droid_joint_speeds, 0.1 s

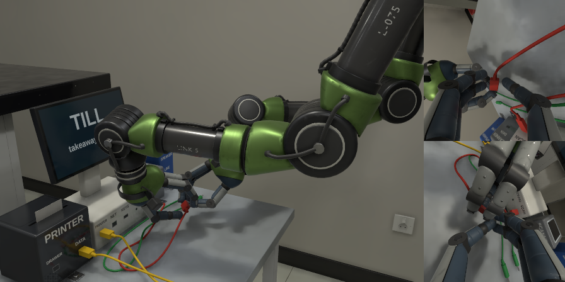R joints -34 5 87 26 -77 21, 510 138 59, 61 50 -62, 77 -20 61, 0, tips 0 -5 144, 12 7 146, -12 3 145. L joints 9 14 78 15 -92 -139, 499 173 61, -40 -66 -64, 53 40 -75, 25, tips 0 22 145, 12 -21 146, -12 -20 146. Torso joints 772. Base. Camera 98 821 461, 43 -84 -31, -89 -46 0

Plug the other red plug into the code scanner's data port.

[0.00, 0.00, 0.00, 0.00, 0.00, 0.00, 1.00, 0.000, 0.000, 0.000, 0.000, 0.000, 0.000, 0.000, 0.000, 0.000, 0.00, 0.00, 0.00, 0.00, 0.00, 0.00, 0.85, 0.000, -0.050, 0.000, 0.000, 0.047, -0.002, 0.000, 0.045, -0.004, 0.000, 0.000, 0.000, 0.00]
